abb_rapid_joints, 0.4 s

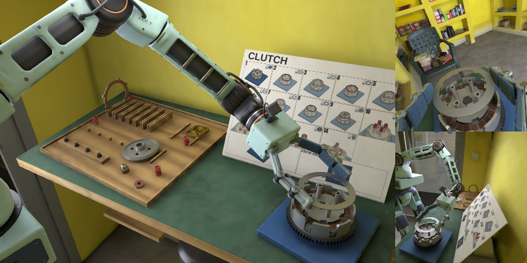R joints -13 69 -33 82 -49 55 -47, 545 -348 125, -16 -93 -34, -99 16 0, 107. Torso joints 400. Base. Camera 8 -545 610, 59 60 -54, 69 -72 -6
MoveAbsJ [-12.5,69.0,-33.5,82.0,-49.2,55.1,-47.0], vmax, fine, tool0;
g_MoveTo 107.1;
Set_torso [399.5];
Set_base [0.0,0.0,0.0];

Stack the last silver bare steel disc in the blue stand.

MoveAbsJ [-11.9,71.4,-32.8,80.1,-48.6,55.6,-46.2], vmax, fine, tool0;
g_MoveTo 103.7;
Set_base [-0.1,0.1,0.0];
